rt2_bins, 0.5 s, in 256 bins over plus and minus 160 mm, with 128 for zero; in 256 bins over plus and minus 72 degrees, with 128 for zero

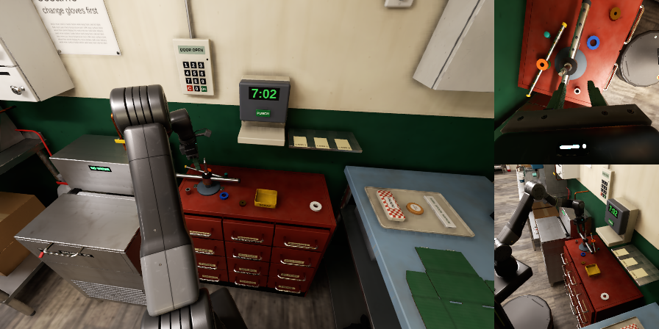R 659 -235 176, -4 -14 -99, -96 27 0, 42. Base. Camera -93 -45 756, 68 -40 -62, -51 -86 0

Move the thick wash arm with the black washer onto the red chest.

0 153 123 60 140 124 92 158 128 128 128
